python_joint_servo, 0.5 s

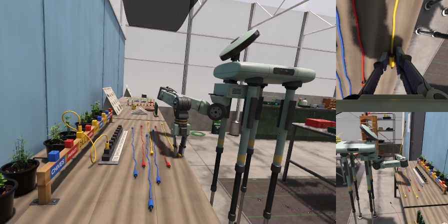R joints 31 101 -85 134 101 -85 2, 498 212 839, 0 3 -100, -98 -19 0, 18. Torso joints 612. Base. Camera 682 1023 1174, -14 -98 -16, -99 13 8
arm.servo_j([0.542, 1.762, -1.480, 2.337, 1.771, -1.478, 0.030])
arm.gripper.move(0.018)
torso.move(0.612)
base.move(0.000, 0.000, 0.000)

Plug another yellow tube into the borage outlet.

arm.gripper.move(0.000)
